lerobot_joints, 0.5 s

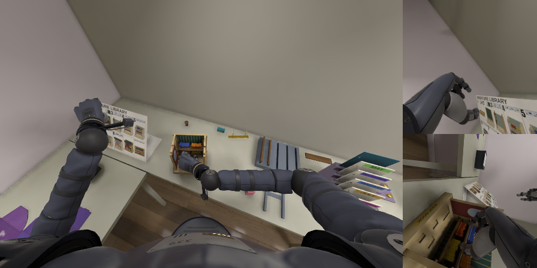R joints 40 24 -92 109 -20 -51 6, 451 64 118, 83 -4 -56, 5 100 0, 29, tips 15 16 124, 15 77 125, 7 44 74, -10 40 66, -21 39 60. L joints 2 36 -1 132 -19 -70 49, 529 397 351, 61 35 -71, -61 -35 -71, 28, tips 14 -18 124, 15 -76 126, 6 -44 74, -10 -40 66, -21 -39 60. Torso joints 800. Base. Head 0 52. Camera 125 0 724, 62 0 -79, 0 -100 0
{"right_j1.pos": 39.9, "right_j2.pos": 23.8, "right_j3.pos": -91.6, "right_j4.pos": 108.6, "right_j5.pos": -20.3, "right_j6.pos": -50.9, "right_j7.pos": 5.8, "right_grip.pos": 30, "right_thumb_x.pos": 14.8, "right_thumb_y.pos": 16.4, "right_thumb_z.pos": 124.0, "right_index_x.pos": 15.0, "right_index_y.pos": 76.6, "right_index_z.pos": 125.4, "right_middle_x.pos": 6.6, "right_middle_y.pos": 44.0, "right_middle_z.pos": 73.7, "right_ring_x.pos": -10.3, "right_ring_y.pos": 39.9, "right_ring_z.pos": 65.9, "right_little_x.pos": -21.2, "right_little_y.pos": 39.4, "right_little_z.pos": 59.8, "left_j1.pos": 2.2, "left_j2.pos": 36.5, "left_j3.pos": -1.0, "left_j4.pos": 131.8, "left_j5.pos": -19.3, "left_j6.pos": -70.0, "left_j7.pos": 49.5, "left_grip.pos": 29, "left_thumb_x.pos": 14.4, "left_thumb_y.pos": -17.6, "left_thumb_z.pos": 124.4, "left_index_x.pos": 14.9, "left_index_y.pos": -76.4, "left_index_z.pos": 125.7, "left_middle_x.pos": 6.3, "left_middle_y.pos": -43.8, "left_middle_z.pos": 73.8, "left_ring_x.pos": -9.9, "left_ring_y.pos": -40.3, "left_ring_z.pos": 65.9, "left_little_x.pos": -21.2, "left_little_y.pos": -38.8, "left_little_z.pos": 59.9, "t1.pos": 799.6, "forward.pos": 0.0, "left.pos": 0.0, "turn_left.pos": 0.0, "pan.pos": 0.1, "tilt.pos": 52.0}

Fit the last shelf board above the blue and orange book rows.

{"right_j1.pos": 36.0, "right_j2.pos": 23.5, "right_j3.pos": -91.2, "right_j4.pos": 111.8, "right_j5.pos": -23.3, "right_j6.pos": -56.8, "right_j7.pos": 6.6, "right_grip.pos": 31, "right_thumb_x.pos": 14.8, "right_thumb_y.pos": 15.4, "right_thumb_z.pos": 124.0, "right_index_x.pos": 15.0, "right_index_y.pos": 77.6, "right_index_z.pos": 125.4, "right_middle_x.pos": 6.6, "right_middle_y.pos": 44.0, "right_middle_z.pos": 73.8, "right_ring_x.pos": -10.4, "right_ring_y.pos": 39.8, "right_ring_z.pos": 65.8, "right_little_x.pos": -20.9, "right_little_y.pos": 39.5, "right_little_z.pos": 60.0, "left_j1.pos": 2.1, "left_j2.pos": 36.5, "left_j3.pos": -0.9, "left_j4.pos": 131.9, "left_j5.pos": -19.3, "left_j6.pos": -70.1, "left_j7.pos": 49.5, "left_grip.pos": 28, "left_thumb_x.pos": 14.5, "left_thumb_y.pos": -17.6, "left_thumb_z.pos": 124.4, "left_index_x.pos": 15.3, "left_index_y.pos": -75.9, "left_index_z.pos": 125.7, "left_middle_x.pos": 6.3, "left_middle_y.pos": -44.0, "left_middle_z.pos": 73.5, "left_ring_x.pos": -9.9, "left_ring_y.pos": -40.4, "left_ring_z.pos": 65.9, "left_little_x.pos": -20.9, "left_little_y.pos": -38.7, "left_little_z.pos": 59.9, "t1.pos": 799.5, "forward.pos": -0.1, "left.pos": 0.0, "turn_left.pos": 0.0, "pan.pos": 0.1, "tilt.pos": 52.0}
